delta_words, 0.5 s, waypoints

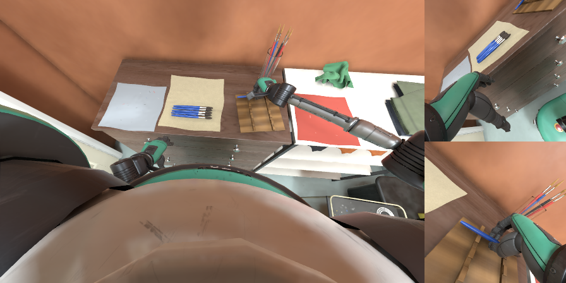R 209 541 463, -1 97 22, -5 -22 97, 7, tips 15 35 125, 24 57 126, 6 57 125, -10 40 59, -21 39 53. L -187 552 162, 0 100 0, -15 0 -99, 96, tips 15 12 123, 21 -106 124, 4 -106 125, -13 -107 122, -28 -104 102. Base. Head 9 66. Camera 720, 0 92 38, 100 0 0

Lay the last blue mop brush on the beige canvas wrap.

R left 18 up 35 away 1 close 7t502516495i499492497m500494498r499502498l500501499 L right 0 E499500
